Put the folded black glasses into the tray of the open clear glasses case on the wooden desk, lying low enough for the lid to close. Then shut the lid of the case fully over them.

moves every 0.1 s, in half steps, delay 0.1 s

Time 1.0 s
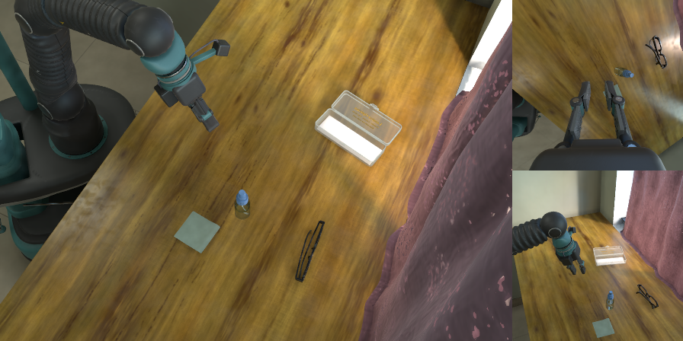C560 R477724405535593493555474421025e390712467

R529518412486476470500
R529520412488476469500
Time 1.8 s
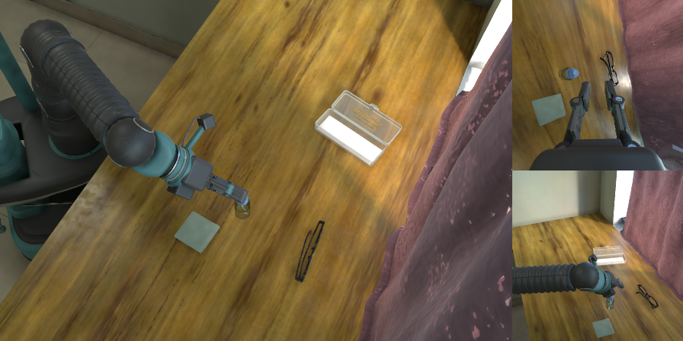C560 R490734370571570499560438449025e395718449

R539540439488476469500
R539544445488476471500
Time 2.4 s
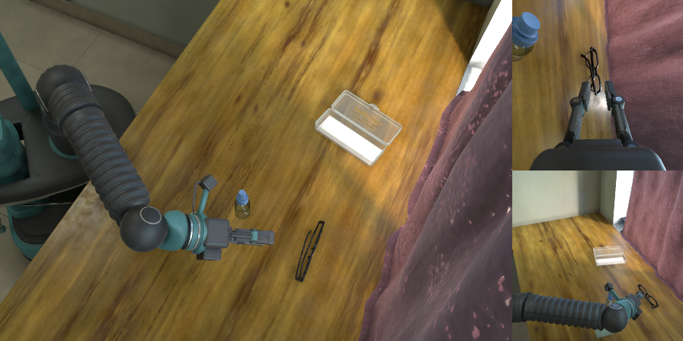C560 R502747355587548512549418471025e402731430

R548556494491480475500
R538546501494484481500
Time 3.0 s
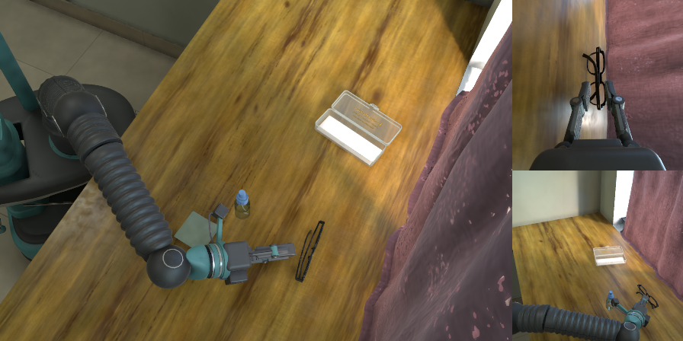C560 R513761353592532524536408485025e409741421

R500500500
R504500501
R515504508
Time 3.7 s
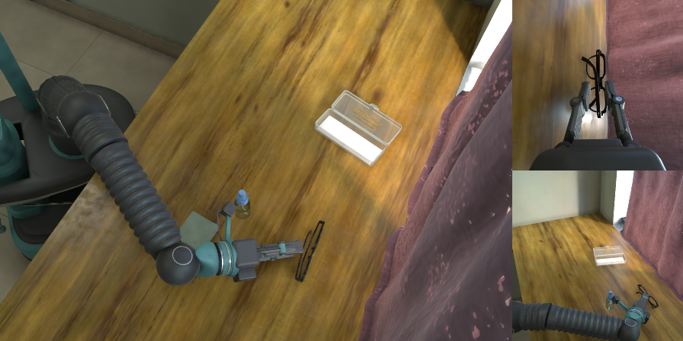C560 R517762355592532524536408485025e411742422

R523510507
R515506504
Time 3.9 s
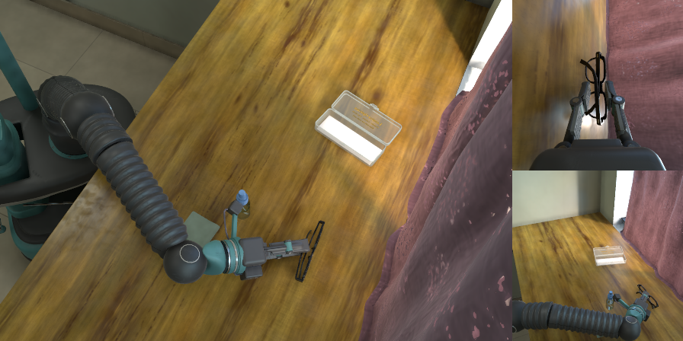C560 R521763356592532524536408485025e413743422

hold
hold
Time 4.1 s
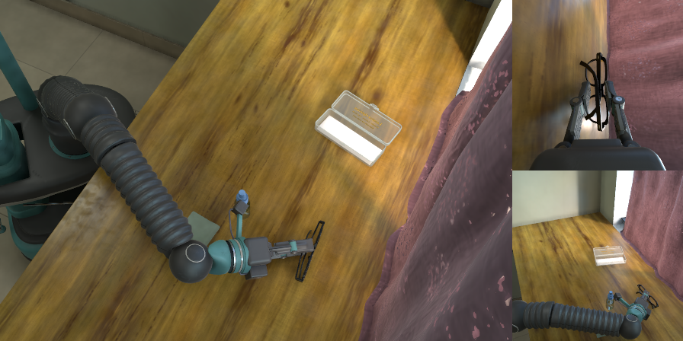C560 R523764357592532524536408485025e414743422

R498500500500500500482
hold
R500498500
R500498500
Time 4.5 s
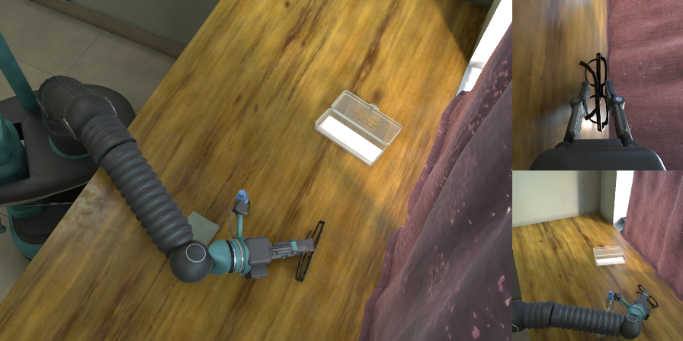C560 R523764357592532524536408485025e414743422

hold
hold
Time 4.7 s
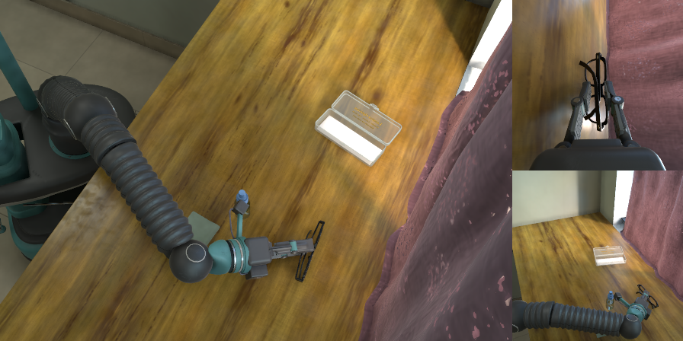C560 R523764357592532524536408485017e414744422

hold
hold
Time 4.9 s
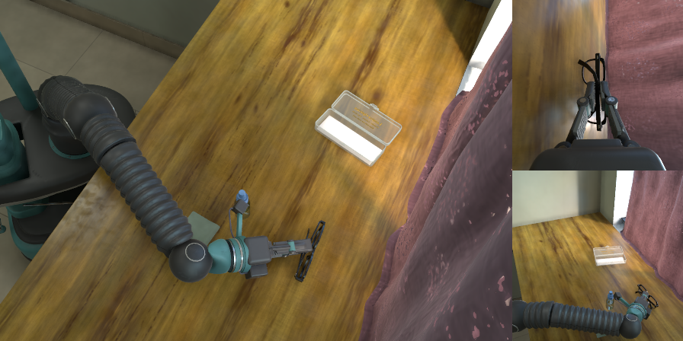C560 R523763357592532524536408485008e414743422

R500506500502500500497
hold
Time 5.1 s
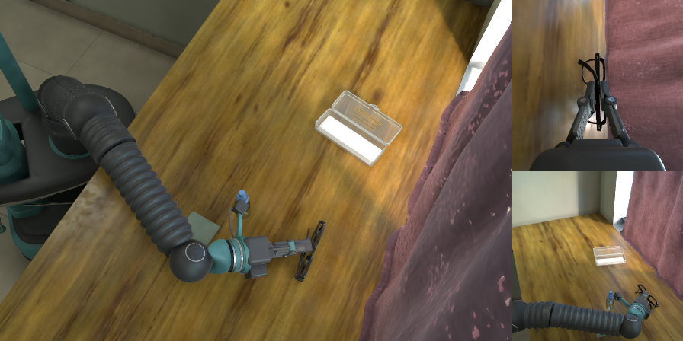C560 R523763357592532524536408485007e414743422

R500506500500500502500
hold
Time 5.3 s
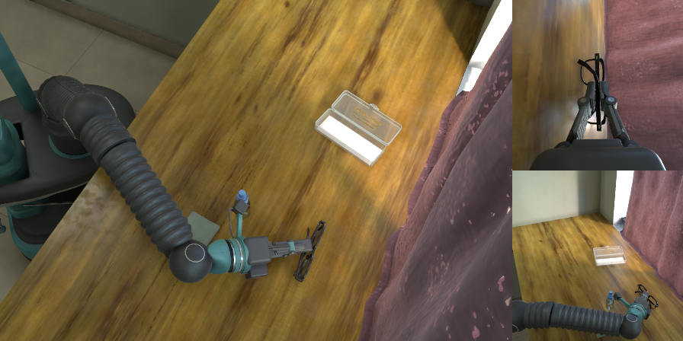C560 R523763357592531524535407485006e414743422

hold
R510492501506506503500
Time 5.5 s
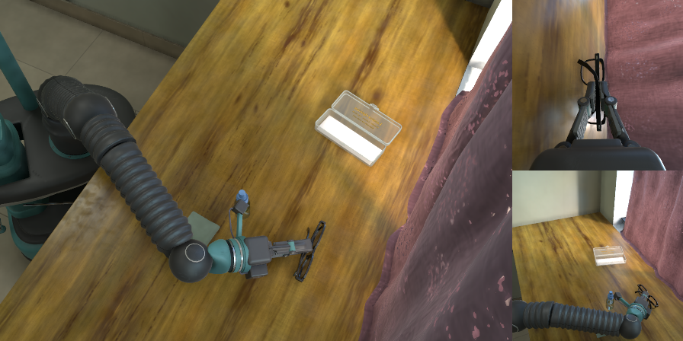C560 R523763357592531524535408485006e414743422

R523474503513514504500
R534456514517522506500
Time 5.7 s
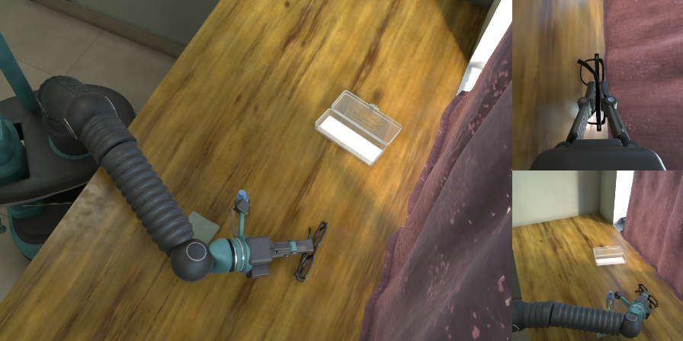C560 R524762357592531522536408481006e414743422

R539450525521526507500
R541456537523528509500
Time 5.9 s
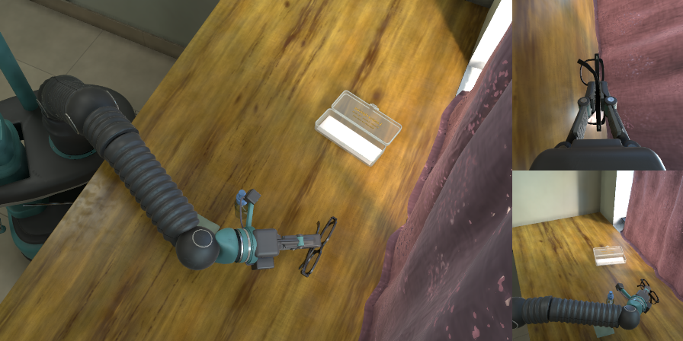C560 R528757358593532516536411472006e415742424

R540462543523530509500
R539468550523530507500
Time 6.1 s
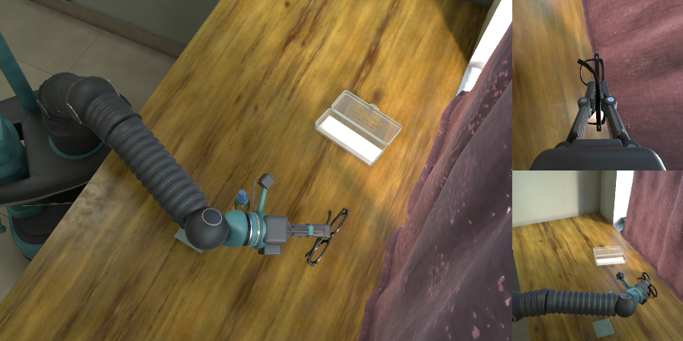C560 R532753362593534510535415461006e415739429

R535474552523530507500
R533480554523530507500
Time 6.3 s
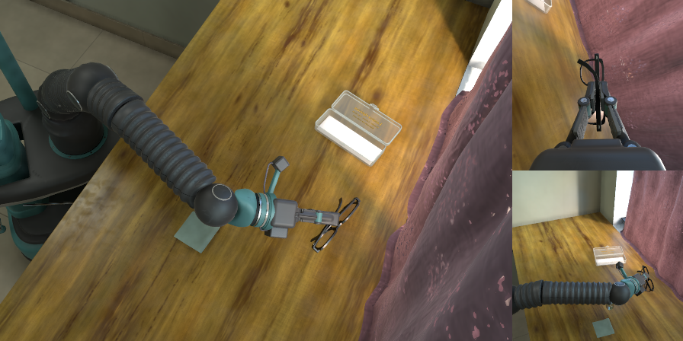C560 R536749368593536502532420450006e416735435

R531482555523530507500
R529488555523530507500
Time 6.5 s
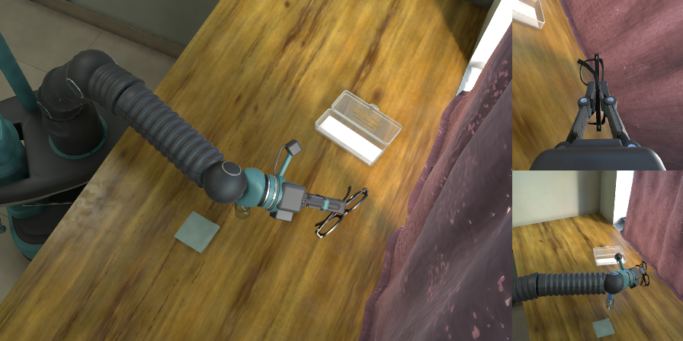C560 R540747373592539495528425440006e416731440

R525490555523530507500
R525492557523532507500
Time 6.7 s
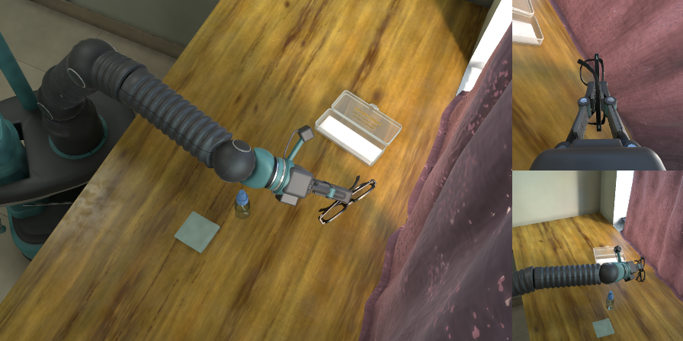C560 R543746379590542489523431431006e416728446

R523494558523532507500
R521496556525530505500
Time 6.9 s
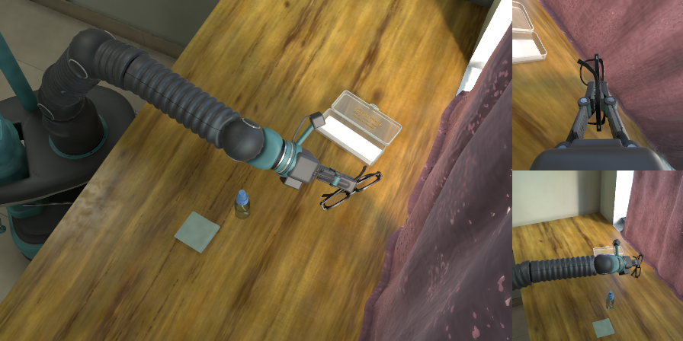C560 R545746383588544484518436425006e416726450

R519498552525530505500
R519502552523532507500
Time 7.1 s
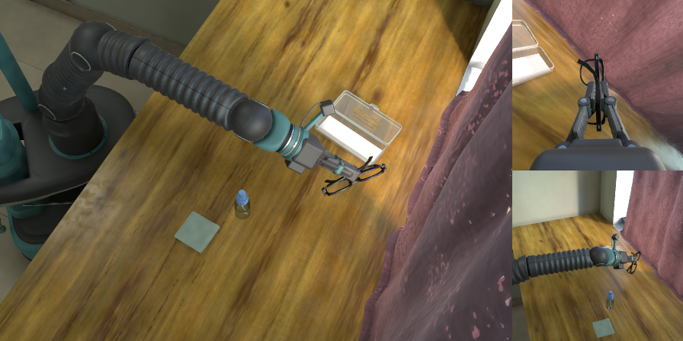C560 R547745391585548477509445417006e417725455

R519504552523532507500
R516504550523532505500
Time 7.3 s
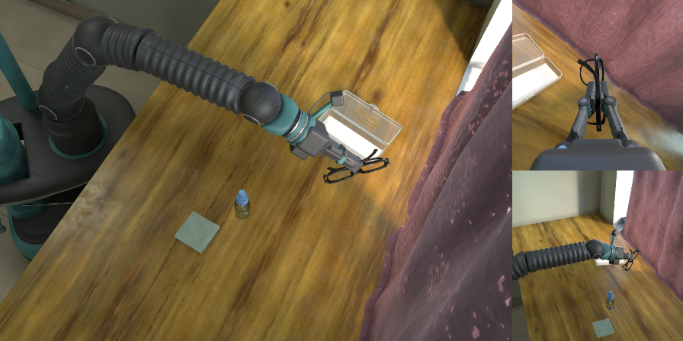C560 R550745396580553472501452412006e418725458

R514504549523532505500
R512506549523532505500
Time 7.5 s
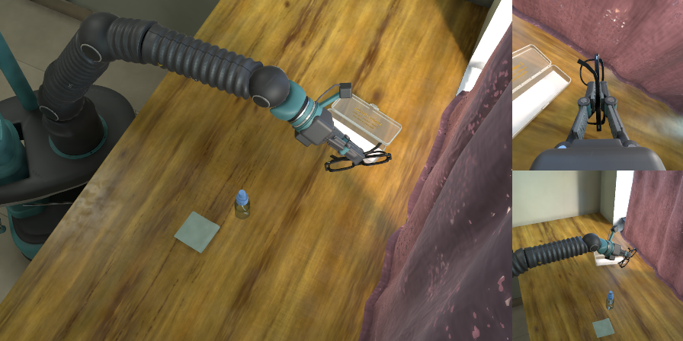C560 R551746402576556467491459409006e420725461

R510508547525532505500
R508508545525532505500
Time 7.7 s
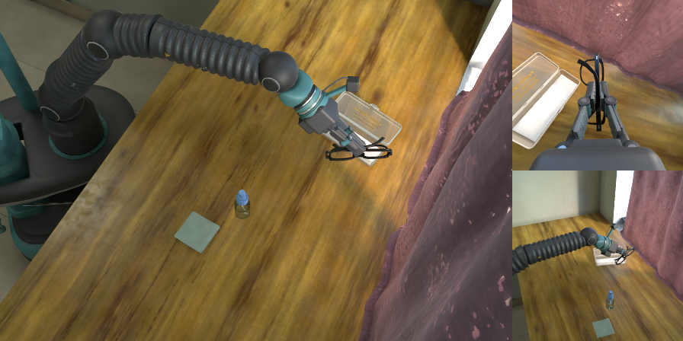C560 R552746405572560465484465408006e422726463

R508510543523532505500
R505512540523530505500
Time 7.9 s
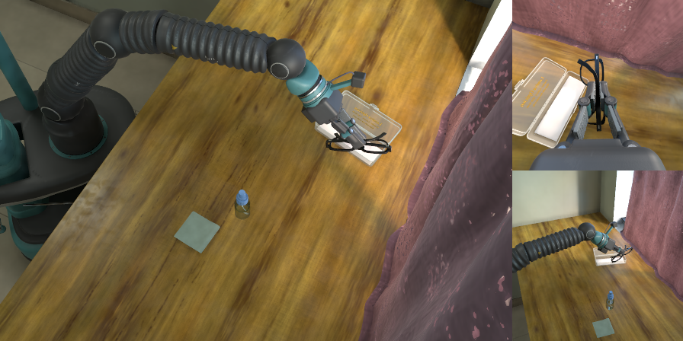C560 R553747411565565461471474408006e425727465

R505512538523530503500
R501514536525530503500
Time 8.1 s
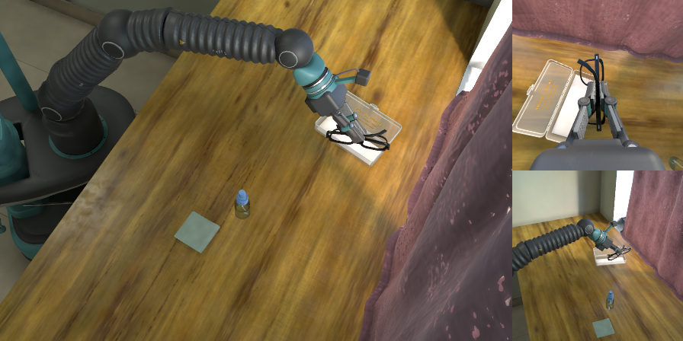C560 R554749415560570460462481410006e428729467

R500516534525532505500
R496516529523530505500
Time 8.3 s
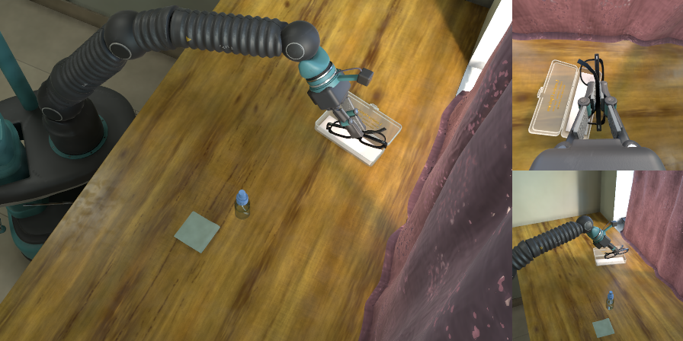C560 R554750419554574460452489413006e431731468

R495518525521528505500
R492514517519524504500
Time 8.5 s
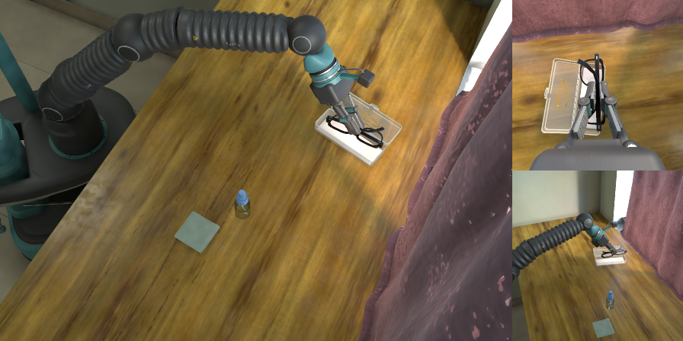C560 R553752422549578460443494418006e435734468

R493514511514518502500
R497508504
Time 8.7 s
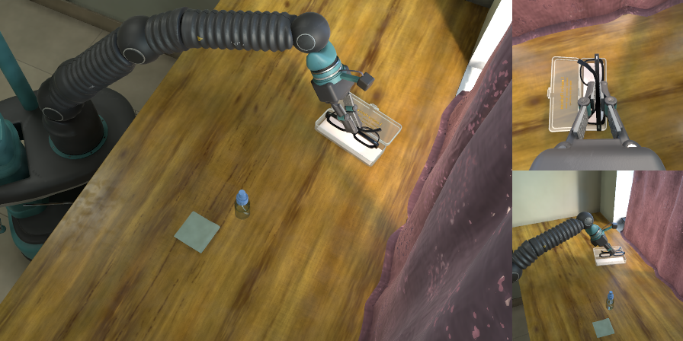C560 R553754424544581462436499423006e437736469

R498502502502502502500
hold
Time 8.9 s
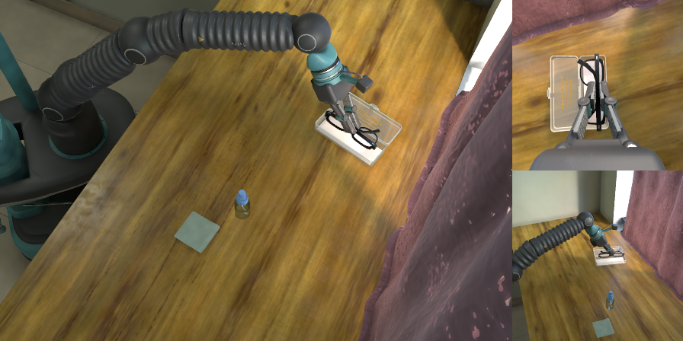C560 R552754424543582462434500425006e438736469

hold
R500518500499500496500
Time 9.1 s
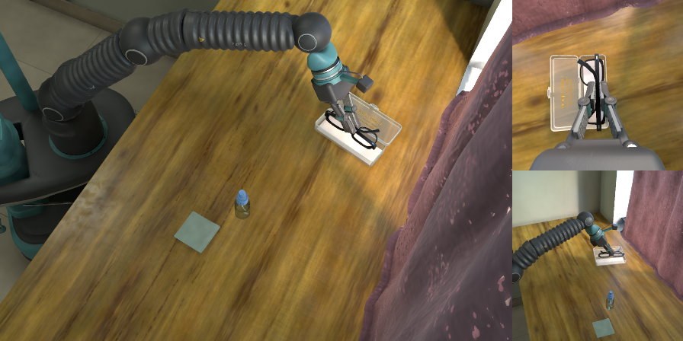C560 R552754424543582462434500425006e438737469

R500534500501500494500
R498538502
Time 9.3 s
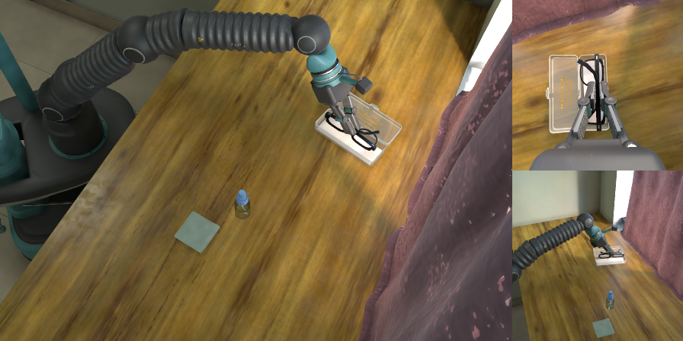C560 R552757424544581462434501425006e437736469

R501534504
R501530504500498498500
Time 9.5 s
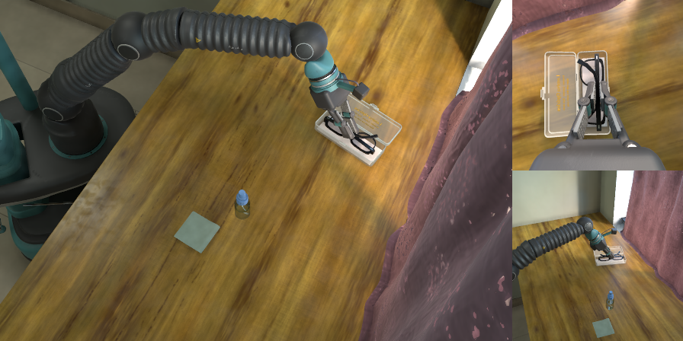C560 R552761424545581463434502425006e435733469

R500528502500498498507
R500518500500500500500
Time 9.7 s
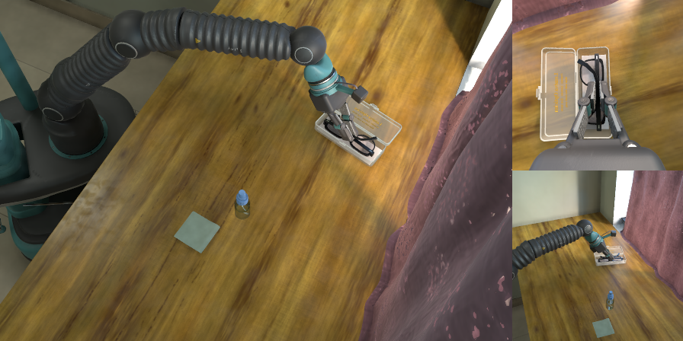C560 R552764425546581463435502424006e434732470

hold
hold
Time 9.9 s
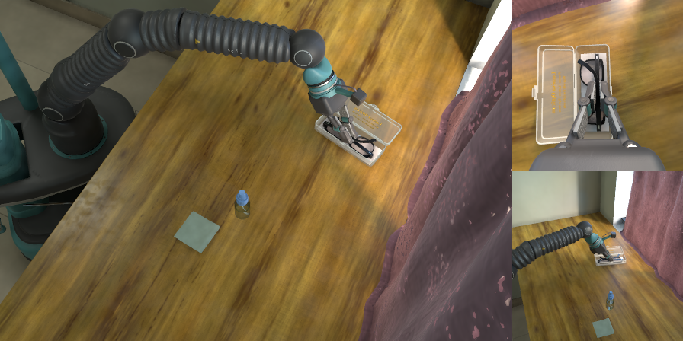C560 R552765425546581463435502424008e433732470

hold
hold
R496478502
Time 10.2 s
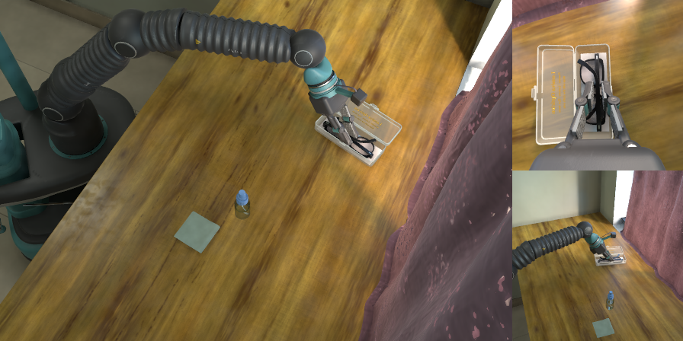C560 R553765425546581463435502424013e433732470

R495458507
R496444515
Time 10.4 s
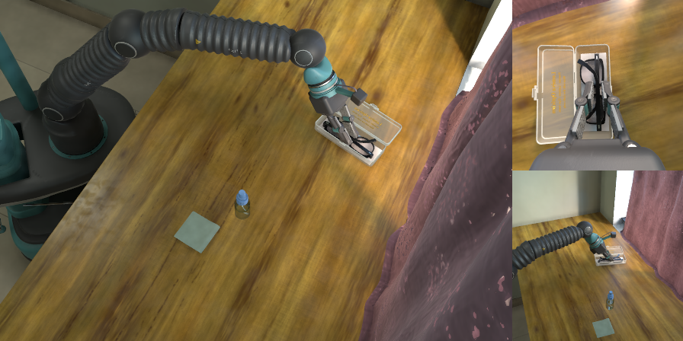C560 R552764425546581463434502424013e433732470

R501450526504500498500
R514464551508500497500
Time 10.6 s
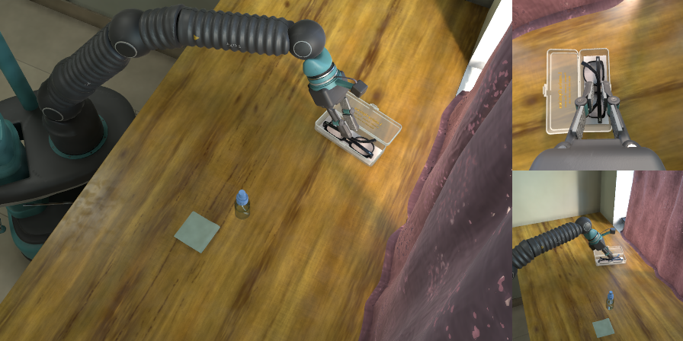C560 R552758426546581463435502424013e434732470

R530480575511500495500
R540494590513500494500
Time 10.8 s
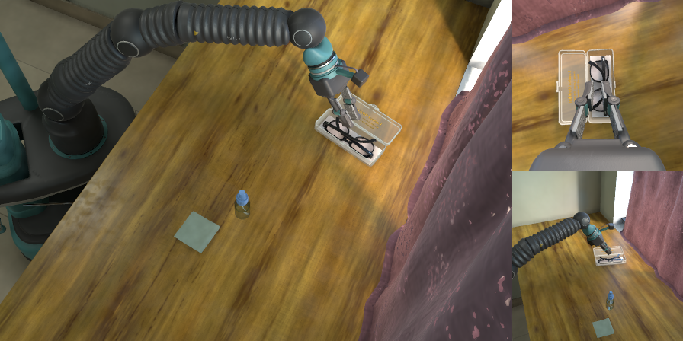C560 R553754431547581465434505425013e435733471

R537496586513500494500
R528514561509500495500
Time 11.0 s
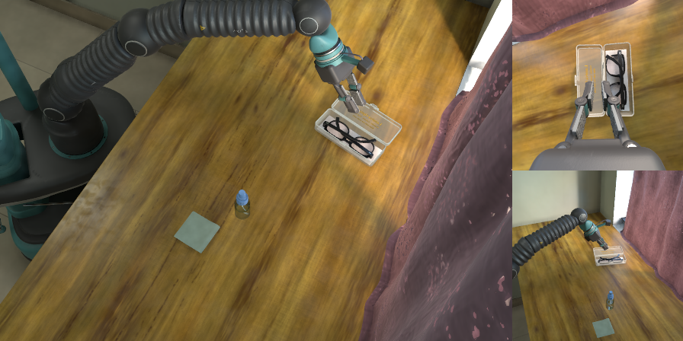C560 R557753440549582469435510425013e438735474

R514528530
R505522509
